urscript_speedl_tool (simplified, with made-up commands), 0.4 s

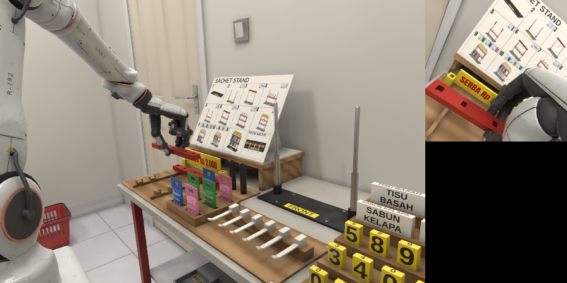R -148 244 999, 9 99 7, 79 -11 60, 22, tips 21 44 176, 33 88 178, 9 88 177, -14 60 80, -31 59 72. Base. Camera 376, -1 22 97, 100 7 0

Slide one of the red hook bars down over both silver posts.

speedl(in_tool([-0.179, 0.079, -0.129, 0.00, 0.00, 0.00]), a=5)
rq_move(241)
set_thumb([0.000, 0.000, 0.000])
set_index([0.000, 0.000, 0.000])
set_middle([0.000, 0.000, 0.000])
set_ring([-0.002, 0.004, -0.002])
set_little([0.000, 0.000, 0.000])
set_base([0.000, 0.000, 0.000])
